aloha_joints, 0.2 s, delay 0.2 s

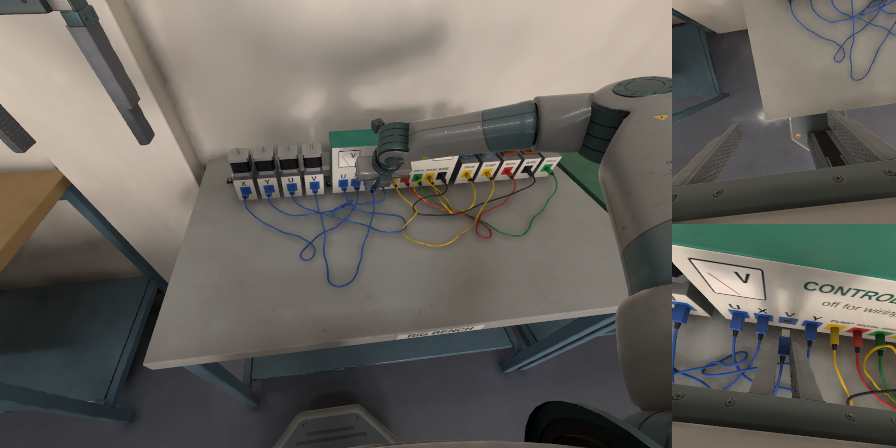R joints 94 36 -111 103 -122 62 80, 724 -187 65, 50 -1 -87, -1 -100 0, 17. L joints 141 48 -107 113 128 -97 62, 456 257 423, 0 0 -100, 0 -100 0, 128. Torso joints 732. Base. Camera 134 -8 594, 65 -8 -75, -12 -99 0
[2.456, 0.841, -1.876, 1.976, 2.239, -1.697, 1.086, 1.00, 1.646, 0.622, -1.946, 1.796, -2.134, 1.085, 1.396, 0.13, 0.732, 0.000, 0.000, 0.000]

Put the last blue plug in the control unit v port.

[2.455, 0.842, -1.876, 1.976, 2.240, -1.697, 1.086, 1.00, 1.621, 0.611, -1.945, 1.754, -2.145, 1.058, 1.380, 0.00, 0.732, 0.000, 0.000, 0.000]
